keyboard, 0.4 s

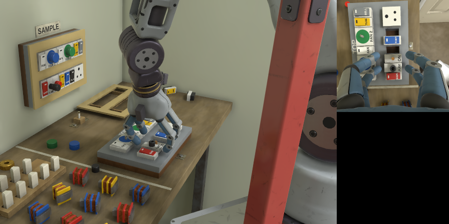R -11 424 809, 13 94 32, 93 0 -38, 57, tips 18 -36 147, 18 36 147, -18 37 147, -18 -36 147. Base. Camera 1265, 2 40 92, 100 -5 0

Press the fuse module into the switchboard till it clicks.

> d1 r12 w1 k1 q1 x32 thumb 0 12 0 index 0 -12 0 middle 0 -12 0 ring 0 12 0
